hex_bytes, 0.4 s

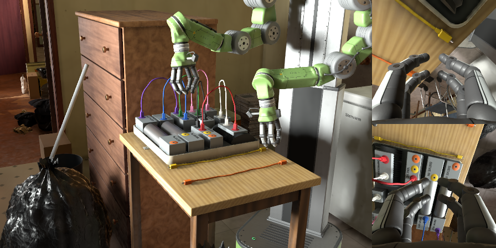R 3 375 1551, 12 98 -14, -78 0 -62, 14, tips 18 -15 146, 18 15 147, -18 15 147, -18 -15 147. L 348 582 1536, 17 98 -10, 52 0 86, 16, tips 19 16 146, 18 -16 147, -18 -16 146, -18 16 146. Base. Camera 636, 0 31 95, 100 0 0

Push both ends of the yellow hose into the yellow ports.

7FC800800800800800E3B8008008008008008008008008008008008008358367FA6925C338CDF5800800800800800800800800800800800800800800800
